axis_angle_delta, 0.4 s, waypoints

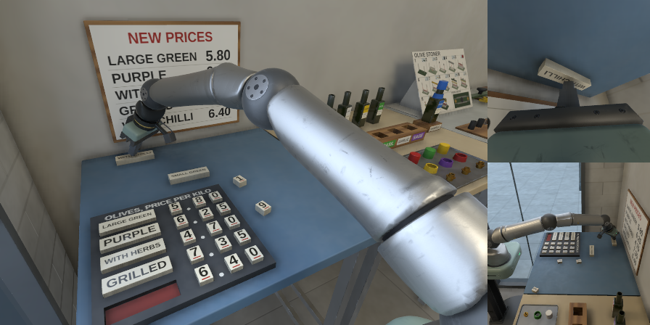R 834 218 32, 41 34 -84, -65 76 0, 0. Base. Camera 53 264 413, 76 -42 -50, -47 -88 2

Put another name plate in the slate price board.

position: -4.6 -0.3 -0.2; rotation: -0.37 0.93 0.07 0.3; gripper: 0.0
base: 0.0 0.0 0.0
